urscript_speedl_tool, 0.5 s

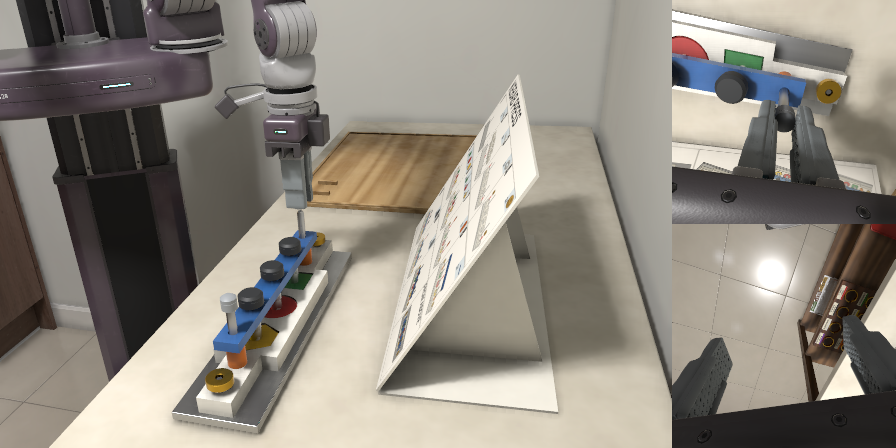R -490 154 744, 0 100 0, 98 0 22, 94. L -70 327 797, 0 100 0, 26 0 97, 17. Base. Camera 465, -2 42 91, 100 6 0

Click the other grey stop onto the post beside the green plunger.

speedl(in_tool([0.000, 0.000, 0.000, 0.00, 0.00, 0.00]), a=5) # right
rq_move(0) # right
speedl(in_tool([-0.001, -0.001, 0.017, 0.00, 0.00, 0.00]), a=5) # left
rq_move(255) # left
set_base([0.000, 0.000, 0.000])
